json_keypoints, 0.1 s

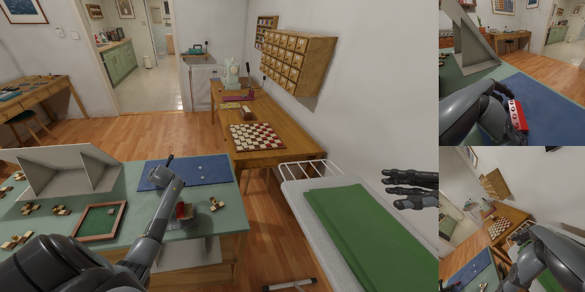R 506 -163 397, -2 88 -47, 96 -11 -25, 96, tips 17 -13 122, 29 106 124, 6 107 125, -18 107 121. L 518 591 27, 57 8 -82, 24 -97 8, 51, tips 17 -1 124, 28 -93 125, 6 -44 75, -13 -40 66. Camera 126 43 683, 69 39 -60, 49 -87 0
{"right": {"points": [508.8, -268.4, 453.7, 450.1, -156.5, 411.3, 561.7, -169.0, 382.4], "thumb": [16.8, -12.7, 121.9], "index": [29.1, 105.9, 123.5], "middle": [5.6, 107.0, 124.6], "ring": [-18.0, 106.8, 121.1]}, "left": {"points": [449.1, 581.8, 124.9, 526.4, 556.7, 29.7, 509.0, 625.5, 24.1], "thumb": [16.8, -0.5, 123.5], "index": [27.8, -92.8, 125.2], "middle": [5.6, -43.6, 74.9], "ring": [-13.1, -40.0, 66.3]}}

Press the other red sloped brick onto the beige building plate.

{"right": {"points": [508.8, -268.3, 453.6, 450.1, -156.3, 411.2, 561.8, -168.9, 382.4]}, "left": {"points": [449.1, 582.0, 124.8, 525.3, 560.9, 29.3, 510.1, 621.5, 24.3], "thumb": [17.1, -7.4, 123.5], "index": [27.6, -87.3, 125.2], "middle": [5.6, -43.4, 74.8], "ring": [-13.2, -40.0, 66.4]}}
